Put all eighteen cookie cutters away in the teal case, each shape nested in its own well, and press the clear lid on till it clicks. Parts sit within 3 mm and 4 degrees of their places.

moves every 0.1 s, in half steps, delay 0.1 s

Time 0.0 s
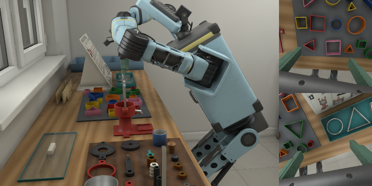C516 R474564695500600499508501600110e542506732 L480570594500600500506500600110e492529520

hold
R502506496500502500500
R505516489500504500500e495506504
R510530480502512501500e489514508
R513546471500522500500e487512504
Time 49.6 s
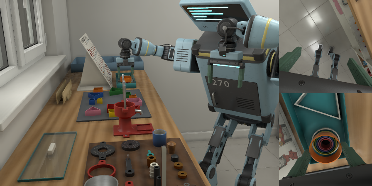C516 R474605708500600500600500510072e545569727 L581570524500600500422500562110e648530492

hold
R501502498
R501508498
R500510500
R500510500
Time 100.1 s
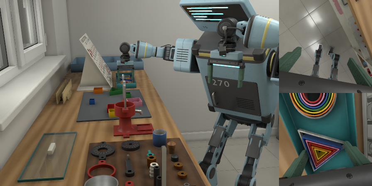C516 R472613735500600500400500491085e548569728 L581570524500600500422500562110e648530492

R500460491
R502454479500498500517
R507468452500488500500
R508488428500478500500
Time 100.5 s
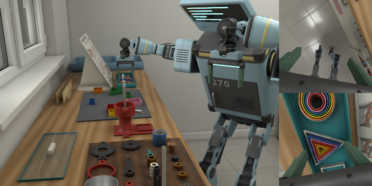C516 R473605730500600500401500487100e548567728 L581570524500600500422500562110e648530492

R508496410500470500500
R506498400498466499500e492498498
R502498395498464499500
R496498394498464499500
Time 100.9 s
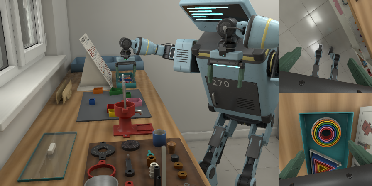C516 R474604709500600500407500463102e546567728 L581570524500600500422500562110e648530492

R489498395500464500500
R484500395500464500500
R478500399498466499500
R471498399498466499500
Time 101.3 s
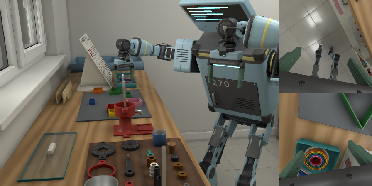C516 R470604683500600500422500437102e535567724 L581570524500600500422500562110e648530492

R465498401500464500500
R462498404500464500500e425482457
R462498413498470499500
R465500424497476501500
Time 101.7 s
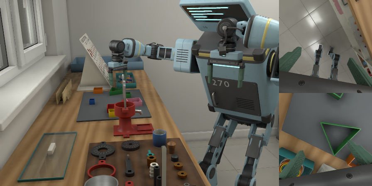C516 R462603665501600500438500421102e518564715 L581570524500600500422500562110e648530492

R475508449499486502500
R485512472
R494508490
R499504497
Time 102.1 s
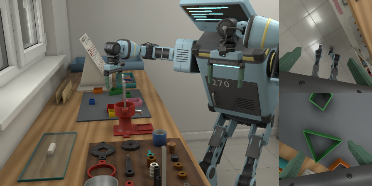C516 R459605657500600500443500418102e512563711 L581570524500600500422500562110e648530492

hold
hold
R500508500500498500500
R499518502500496500500
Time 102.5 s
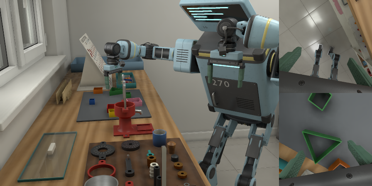C516 R459606657500600500443500417102e513563711 L581570524500600500422500562110e648530492

R499524502
R500526500500498500500e502510501 Le500500500
R500524500
R498518499
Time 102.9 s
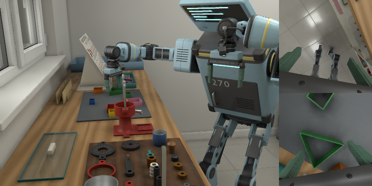C516 R458611658500600500445500416102e513565711 L581570524500600500422500562110e648530492

R500510500
hold
hold
R500500500500500500484
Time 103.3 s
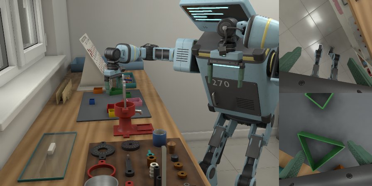C516 R458613658500600500445500416101e513565711 L581570524500600500422500562110e648530492

hold
hold
hold
R500494500
R500482500500500500495
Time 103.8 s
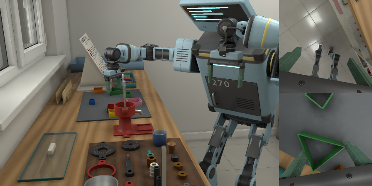C516 R458613658500600500445500416089e513565711 L581570524500600500422500562110e648530492

R502464501
R506446505
R517446520500506500500
R532462539501512498500
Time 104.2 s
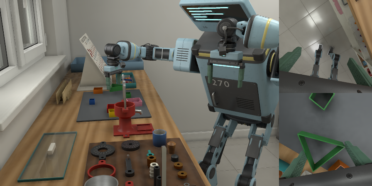C516 R459604658500600500445499417089e514565712 L581570524500600500422500562110e648530492

R547478558501520498500
R555486573500528500500e568514544
R557492581500532500500e576512544
R555494586501534498500e582504542
